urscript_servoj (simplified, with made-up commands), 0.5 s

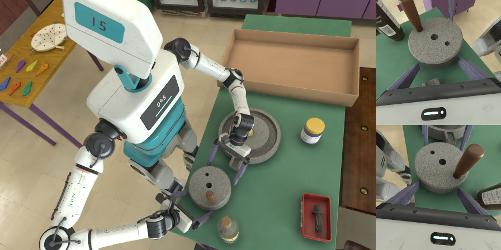R joints 42 77 -68 122 -81 46 -52, 351 -187 32, 9 62 -78, 99 -15 0, 128. L joints 36 27 -50 107 -108 79 -41, 377 -21 34, -10 -61 -78, -99 15 0, 128. Torso joints 398. Base. Camera 621 -327 1083, -41 35 -84, 83 54 -18
right: servoj([0.7287, 1.3507, -1.1795, 2.1266, -1.4057, 0.7949, -0.9141])
right: rq_move(0)
left: servoj([0.6225, 0.4675, -0.8641, 1.8754, -1.8932, 1.3859, -0.7243])
left: rq_move(0)
set_torso([0.398])
set_base([0.000, 0.000, 0.0000])

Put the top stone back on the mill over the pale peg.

right: servoj([0.7831, 1.3218, -1.2247, 2.1462, -1.4254, 0.7731, -0.8572])
left: servoj([0.6136, 0.4291, -0.8704, 1.8699, -1.8922, 1.3552, -0.7208])
set_torso([0.399])
set_base([0.000, 0.000, -0.0002])
